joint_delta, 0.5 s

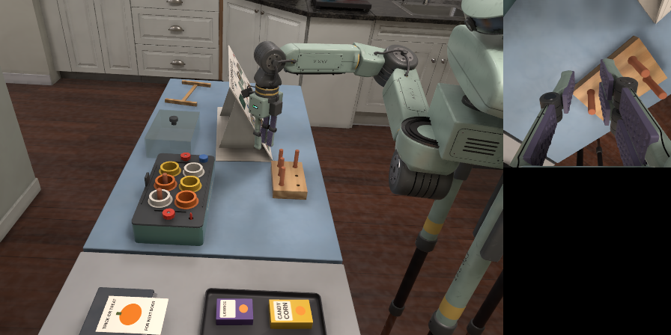R joints 85 109 -78 113 -69 93 59, 617 -185 150, 1 -1 -100, -49 -87 0, 26. Torso joints 604. Base. Camera 447 785 710, 17 -82 -55, -97 -23 5

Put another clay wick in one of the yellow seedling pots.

R677471541564504527400500 B500500500
